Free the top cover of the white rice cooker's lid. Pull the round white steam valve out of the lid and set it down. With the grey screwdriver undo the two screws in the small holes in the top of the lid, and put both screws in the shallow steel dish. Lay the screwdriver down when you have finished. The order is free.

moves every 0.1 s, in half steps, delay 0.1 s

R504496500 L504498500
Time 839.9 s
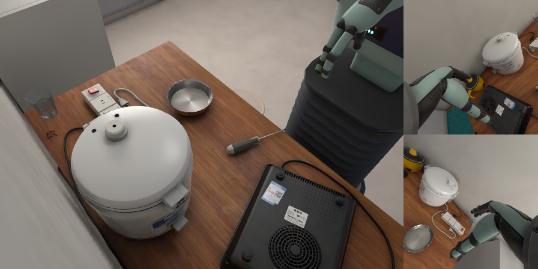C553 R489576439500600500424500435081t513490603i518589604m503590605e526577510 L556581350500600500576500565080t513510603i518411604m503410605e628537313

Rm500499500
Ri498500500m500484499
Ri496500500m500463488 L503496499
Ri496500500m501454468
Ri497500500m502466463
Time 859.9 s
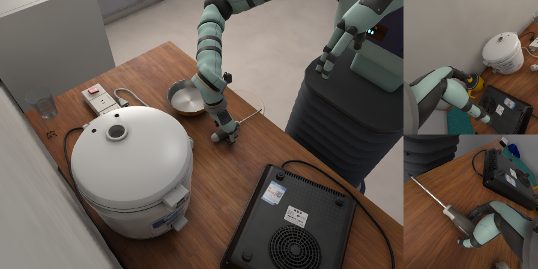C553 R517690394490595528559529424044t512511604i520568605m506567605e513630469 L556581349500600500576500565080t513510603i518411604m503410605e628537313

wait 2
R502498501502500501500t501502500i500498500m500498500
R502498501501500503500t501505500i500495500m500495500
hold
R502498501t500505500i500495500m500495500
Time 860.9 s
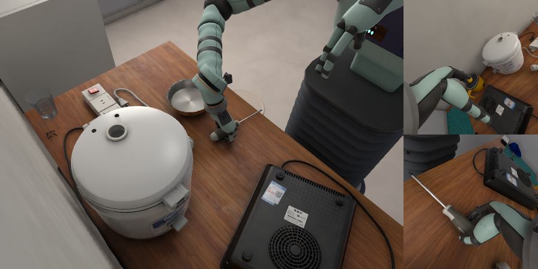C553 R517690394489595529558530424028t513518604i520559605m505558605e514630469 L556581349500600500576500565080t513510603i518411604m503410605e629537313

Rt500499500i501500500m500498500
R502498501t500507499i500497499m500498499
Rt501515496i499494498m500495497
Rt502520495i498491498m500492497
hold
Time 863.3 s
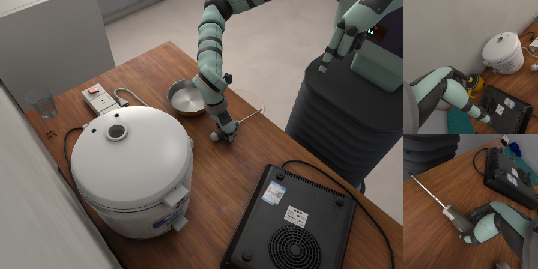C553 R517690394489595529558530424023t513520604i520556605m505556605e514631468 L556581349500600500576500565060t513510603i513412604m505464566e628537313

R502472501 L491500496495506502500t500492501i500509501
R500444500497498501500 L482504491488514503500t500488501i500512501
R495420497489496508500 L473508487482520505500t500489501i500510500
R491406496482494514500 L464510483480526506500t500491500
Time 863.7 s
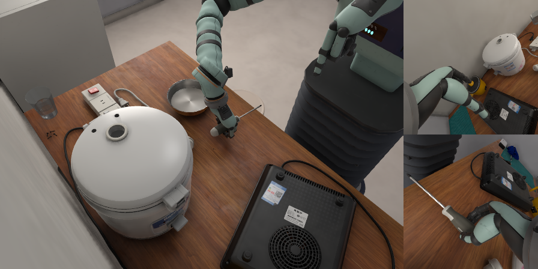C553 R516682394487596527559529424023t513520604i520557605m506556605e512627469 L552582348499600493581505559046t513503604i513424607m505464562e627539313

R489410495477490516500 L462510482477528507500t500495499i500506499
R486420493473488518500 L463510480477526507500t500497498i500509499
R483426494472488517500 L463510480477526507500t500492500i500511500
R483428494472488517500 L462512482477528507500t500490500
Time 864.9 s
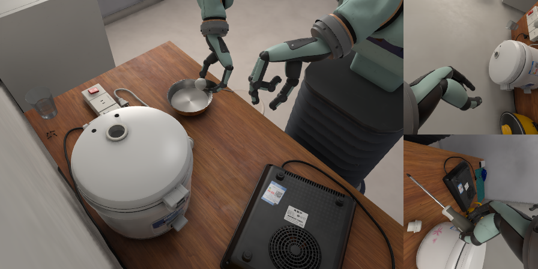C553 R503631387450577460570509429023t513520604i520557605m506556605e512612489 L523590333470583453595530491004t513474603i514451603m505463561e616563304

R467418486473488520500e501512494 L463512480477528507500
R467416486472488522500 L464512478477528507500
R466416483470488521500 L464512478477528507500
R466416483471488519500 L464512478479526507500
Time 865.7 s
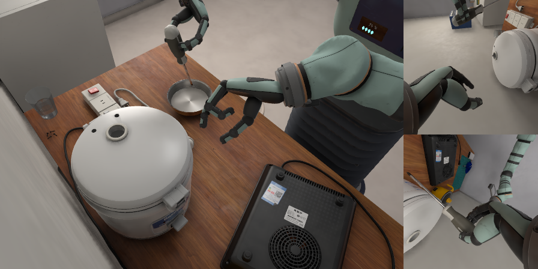C553 R486594379444534425581503441023t513520604i520556605m506556605e511615483 L504596323442560445579524443015t513480604i513441605m505463562e614575301

R433450468477492516500 L462512477478528505500
R417472460482494514500 L462512477478526505500
R413490456486496511500 L463512480479528507500
R418504458489498508500 L462514482479528507500
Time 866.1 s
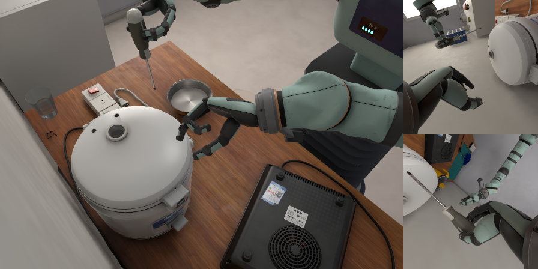C553 R469585370447515417584503447023t513520604i520556605m506556605e507617468 L494600319429549450564515425015t513480604i513441605m505463562e611575303

R434516466493500505500 L461512479477526507500
R453526477496500505500 L466504475477524507500e441424580
R470526488 L475494479481520507500e453466566
R484522492 L483502489486518502500
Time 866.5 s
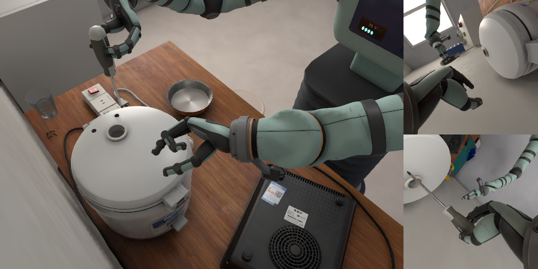C553 R455589363448508415586503448023t513520604i520556605m506556605e506617454 L485602313417537458547504412015t513480604i513441605m505463562e602562315

R495512493500502500500 L495504493491510500500
L502498496
hold
hold
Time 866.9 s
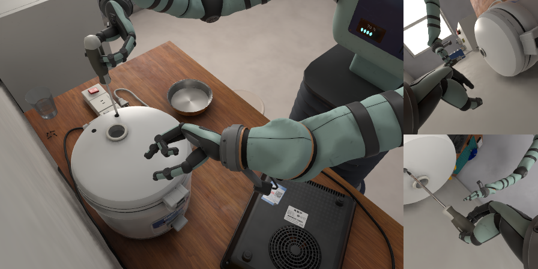C553 R453592362448508415585503448023t513520604i520556605m506556605e506618451 L482602312414534461541500409015t513480604i513441605m505463562e597562320

hold
hold
L506498501
L508496502
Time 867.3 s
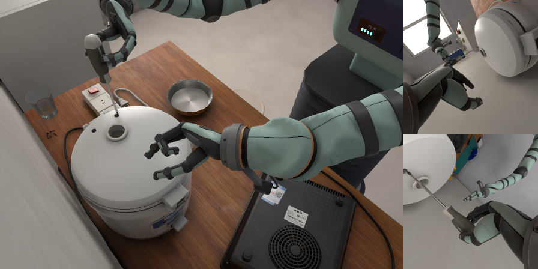C553 R453592362447508415585503448023t513520604i520556605m506556605e506618451 L482603312415534461541499409015t513480604i513441605m505463562e597562320

L508496502
hold
hold
hold
L504470500503500493500
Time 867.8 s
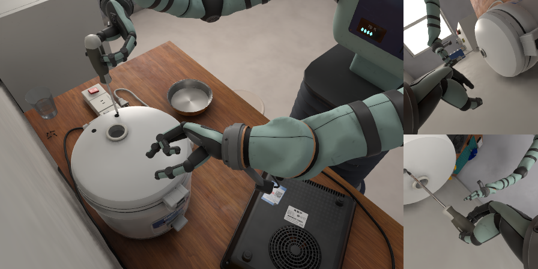C553 R453592362447508415585503448023t513520604i520556605m506556605e506618451 L483602312415534461541500409015t513480604i513441605m505463562e598562320

L504440500506500487500e484464541
Rt503519495 L504428502507500486500e484472539
R504496502 L504434502508500484500e481488535
L504460500
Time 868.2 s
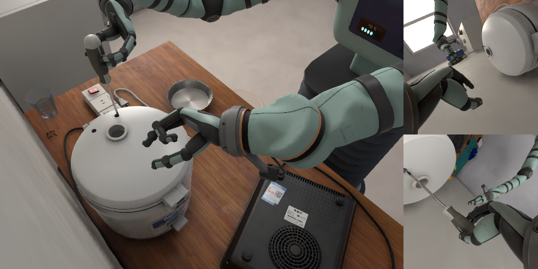C553 R453591362447508415585503448023t513520604i520556605m506556605e506618451 L483593312417542463541500409015t513480604i513441605m505463562e596555326

hold
hold
L504498500500500500500
hold
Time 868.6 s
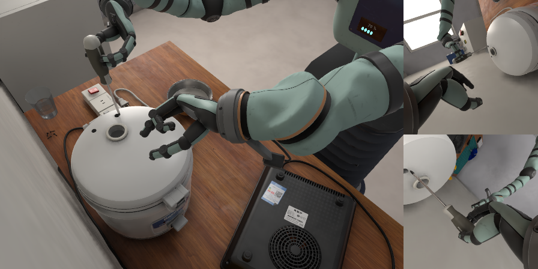C553 R453592362447508415585503448023t514520604i520557605m506556605e506618451 L482588312419547464541500409015t513480604i513441605m505463562e595554329

hold
hold
R504496500
Rt500519495 L507496499
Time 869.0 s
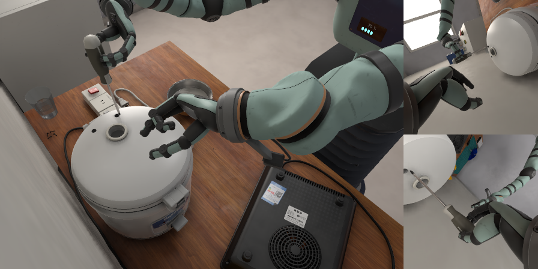C553 R453592363447508415585503448023t514520604i520557605m506556605e506618451 L482588312419547464541500409015t513480604i513441605m505463562e595554329

hold
hold
hold
R504494502500500504500
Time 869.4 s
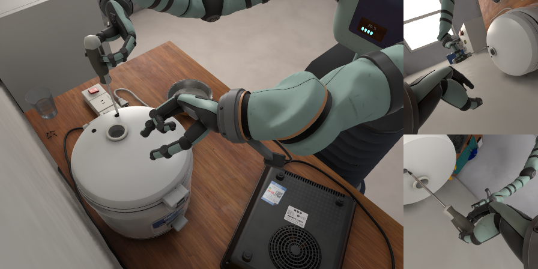C553 R453592362447508415585503448023t513520605i520557605m506556605e506618451 L483588312419547464541500409015t513480604i513441605m505463562e595554329

R504492502500500509500
R504492502
R504494500501500503500
hold
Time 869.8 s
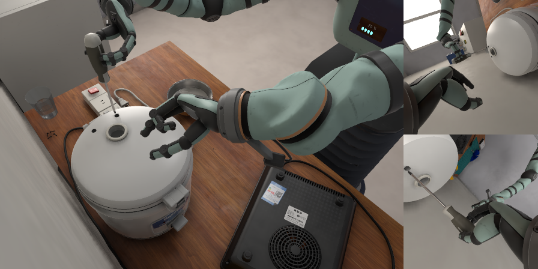C553 R453591363447506415585506448023t513520605i520557605m506556605e506618451 L483588312419547464541500409015t513480604i513441605m505463562e595554329

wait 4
R506494501
hold
hold
hold
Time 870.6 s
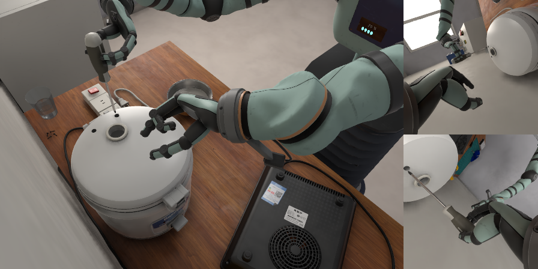C553 R453591363447506415585507448023t513520605i520557605m506556605e506618451 L483588312419547464541500409015t513480604i513441605m505463562e595554329

R505500498
R507504499
R507506499
R506506501
R504502500
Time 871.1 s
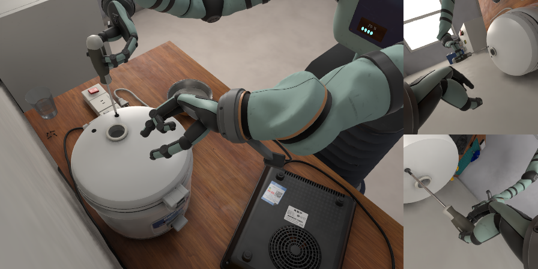C553 R454592362447506415585507448023t513520605i520557605m506556605e507619452 L483588312419547464541500409015t513480604i513441605m505463562e595554329

hold
R504496500
hold
hold
R504502500
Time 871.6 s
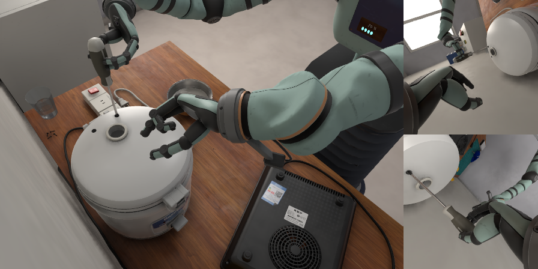C553 R454593363447506415585507448023t513520605i520557605m506556605e507619452 L483588312419547464541500409015t513480604i513441605m505463562e595554329

R503508499
R503504499
hold
hold
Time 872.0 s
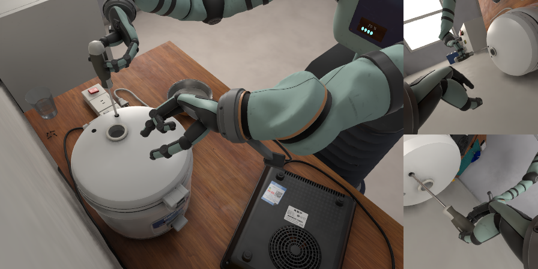C553 R454595362447506415585507448023t513520605i520557605m506556605e507620452 L483588312419547464541500409015t513480604i513441605m505463562e595554329

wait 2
R494496508494500495500
R484498515490500489500
R485500517490500489500
R489498514493500492500
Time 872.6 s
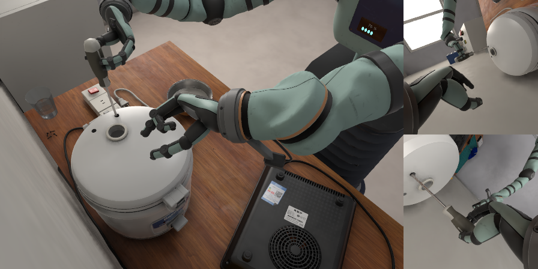C553 R451595364448505415585499448023t513520605i520557605m506556605e507621451 L483588312419547464541500409015t513480604i513441605m505463562e595554329

R494500508
R500500504498500499500
R503500504
R502502501
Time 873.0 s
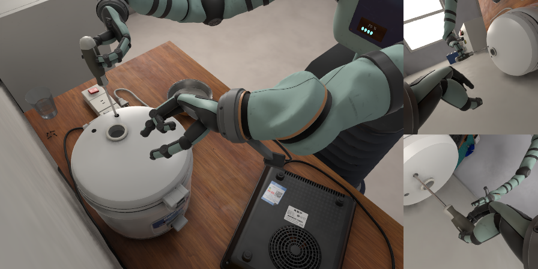C553 R449596366448504415585496448023t514520605i520557605m506556605e508621451 L483588312419547464541500409015t513480604i513441605m505463562e595554329

R502504501t501519494i499491498m499493498
R502502501
R504500502
hold
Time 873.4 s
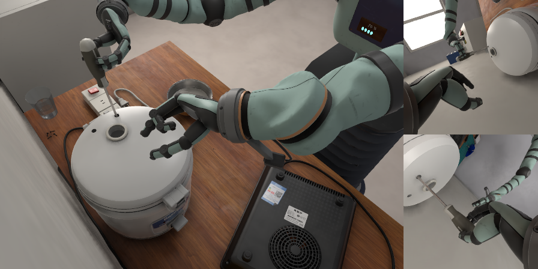C553 R449597367448504415585495448023t514521604i520557605m505556605e508622451 L483588312419547464541500409015t513480604i513441605m505463562e595554329

hold
hold
hold
R507498495
R511496490503500504500
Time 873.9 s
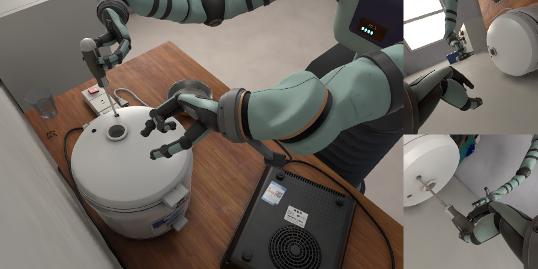C553 R449597367448504415585496448023t514521604i520557605m505556605e508622451 L483588312419547464541500409015t513480604i513441605m505463562e595554329

R514498489505500504500
R516498490505502504500
R514498489505500504500
R512498488506500505500
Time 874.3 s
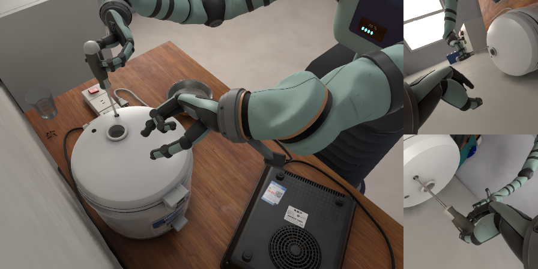C553 R451597365447505415585499447023t513521604i520557605m505556605e508622451 L483588312419547464541500409015t513480604i513441605m505463562e595554329

R511498492506500505500
R509498495
R505498498501500503500
hold
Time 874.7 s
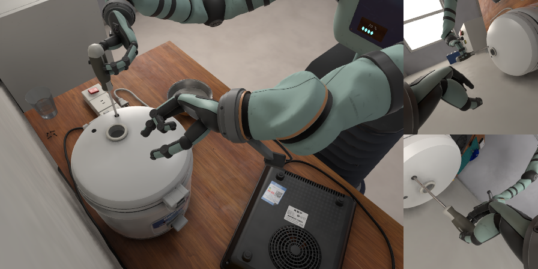C553 R453597363447506415585503447023t512521604i520557605m505557605e508622451 L483588312419547464541500409015t513480604i513441605m505463562e595554329

L504496500
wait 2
R504492500
R505486498500504500500
R508488497500524500500
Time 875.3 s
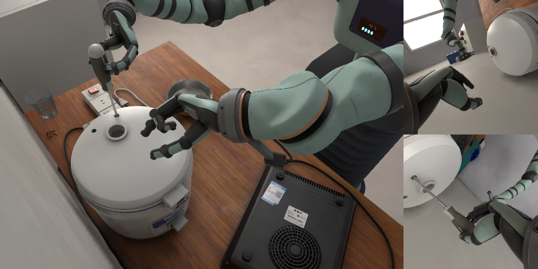C553 R453597363447506415585504447023t513521604i520557605m505556605e508622451 L483588312419547464541500409015t513480604i513441605m505463562e595554329

R512494497502544501500
R514494498500558500500
R515496496499564502500
R518496491498568504500
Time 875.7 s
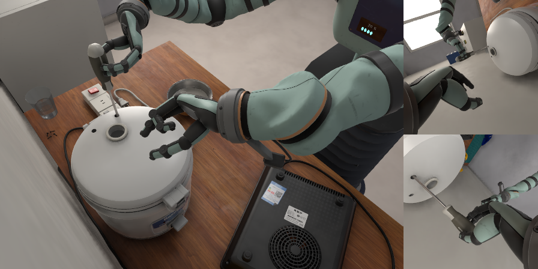C553 R453596363424507435565504424023t513521604i520557605m505557605e510626458 L483588312419547464541500409015t513480604i513441605m505463562e595553329

R514494489496576505500
R509494491495584502500
R508496493496590500500
R508496493496592500500
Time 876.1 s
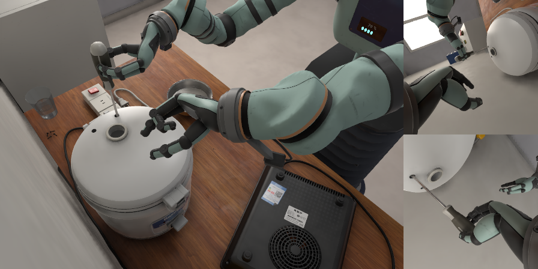C553 R454596362401504485515503401023t513521604i521557605m505557605e518637442 L483588312419547464541500409015t513480604i513441605m505463562e595554329

R509498491496592500500e548472374
R509496491496588500500e515440405
R504494495496578503500e499426424
R503496499496558503500
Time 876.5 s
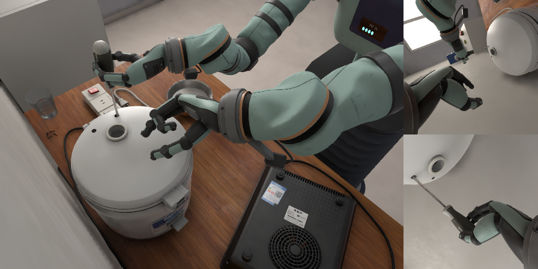C553 R455596363414505550450499413023t513521604i521557605m505557605e528633416 L483588312419547464541500409015t513480604i513441605m505463562e595553329

R504496500497530501500
R506498501
R505504503
R503508504
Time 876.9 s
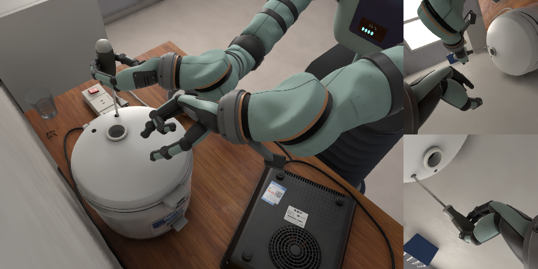C553 R456596363430505571429497430023t513521604i521557605m505557605e529625408 L483588312419547464541500409015t513480604i513441605m505463562e595553329

hold
hold
hold
R500498500
R498500499501500498500
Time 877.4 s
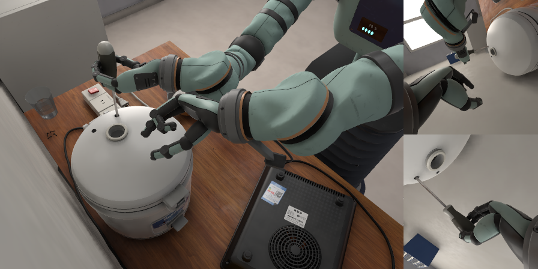C553 R456597363430505571429497430023t514521604i520557605m505556605e529626408 L483588312419547464541500409015t513480604i513441605m505463562e595554329

R498500499504488497500
R500500500504472497500
R501500503503464499500
R501500503503462499500
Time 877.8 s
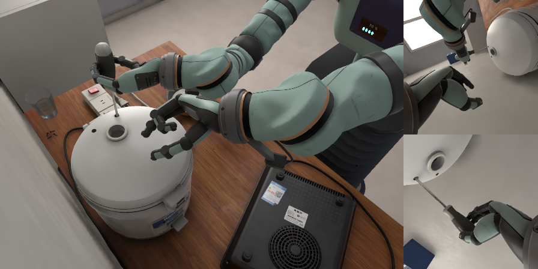C553 R455597362423505564436499423023t513521604i520557605m505557605e528628411 L483588312419547464541500409015t513480604i513441605m505463562e595554329

R499502502503462499500
R499502502503462499500
R499500502504462497500
R498500504504462497500m500491496
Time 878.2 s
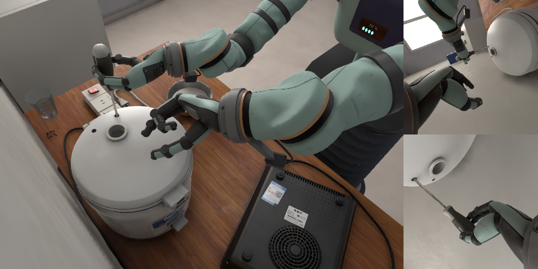C553 R455597362408505540460501408023t512521604i520557605m505557606e524634422 L483588312419547464541500409015t513480604i513441605m505463562e595554329

R498502504503462499500
R498502504503462499500
R497500505504462497500
R499500506501462498500
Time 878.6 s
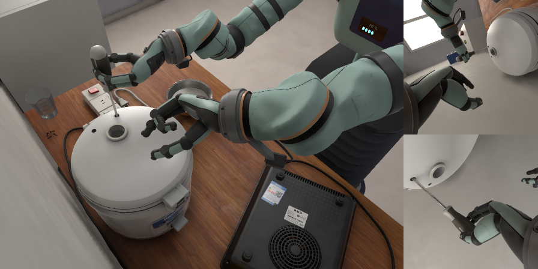C553 R454597361401505513487503401023t512521604i520557605m505557605e519635433 L483588312419547464541500409015t513480604i513441605m505463562e595554329

R501502507500462500500
R501502507501462498500
R501500507501460498500
R498500508501460498500
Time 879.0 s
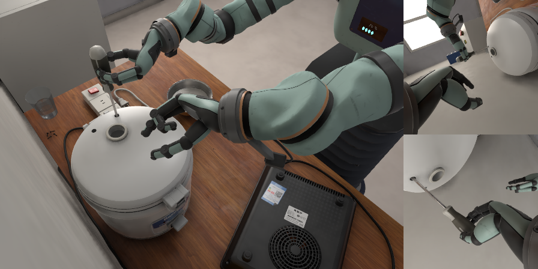C553 R454597361401505485515504401023t512521604i520557605m506557605e514632447 L483588312419547464541500409015t513480604i513441605m505463562e595554329

R498502508501462498500
R499502506502462501500
R500500504502460501500t505518494i498490497
R499500506501460498500
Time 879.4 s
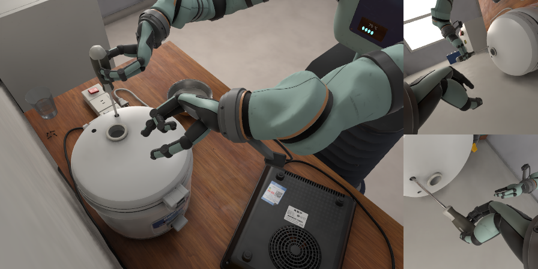C553 R454597362410505458542504410023t512521604i520557605m506557605e508622462 L483588312419547464541500409015t513480604i513441605m505463562e595554329

R496500509501462498500
R496500509501464498500
R499500506501462498500
R501500503500460500500
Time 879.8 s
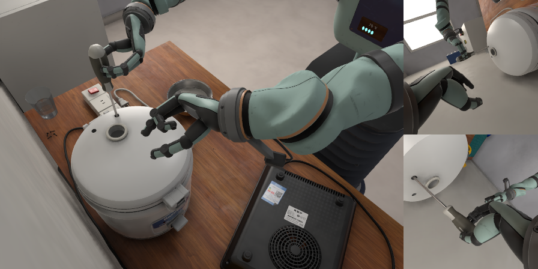C553 R453597362425506434566504425023t512521604i519557605m506557605e505610469 L483588312419547464541500409015t513480604i513441605m505463562e595554329

R499500502500460500500
R499500502500462500500
R502498501500474500500
hold
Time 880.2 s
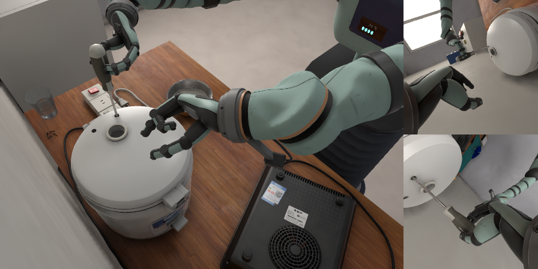C553 R453597363447506416585504447023t512521604i519557605m506557605e505614460 L483588312419547464541500409015t513480604i513441605m505463562e595554329

hold
R504500502
hold
hold
R503492499
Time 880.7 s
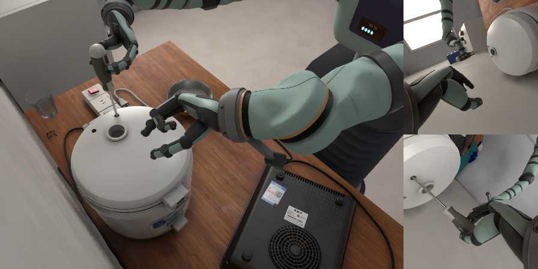C553 R453597363450506413587504450023t513521604i519557605m506557605e505613459 L483588312419547464541500409015t513480604i513441605m505463562e595554329

R503486499500504500500
R507488499500522500500
R512494499500542500500
R514494498499544502500
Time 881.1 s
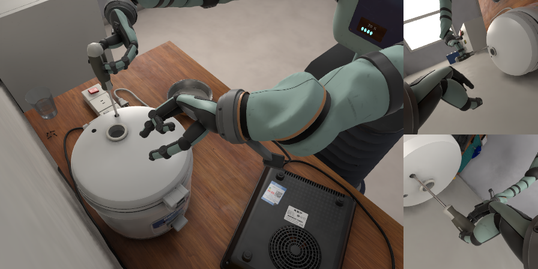C553 R453596362440507420580504440023t514521604i519557605m506557605e505613461 L482588312419547464541500409015t513480604i513441605m505463562e595554329

R513494500499536502500
R510498498499532502500
R509500495500530500500
R514498494499528502500
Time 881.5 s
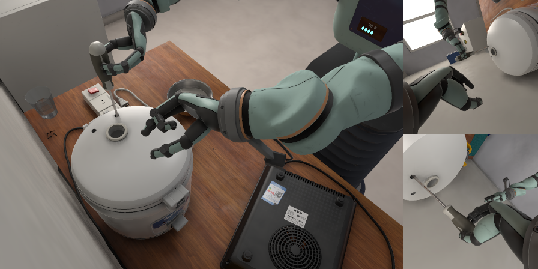C553 R454596363420506440560504420023t514521604i519557605m506556605e505607471 L483588312419547464541500409015t513480604i513441605m505463562e595554329

R515496492499536502500
R511496492497562501500
R504494495496584500500
R502494496495594502500
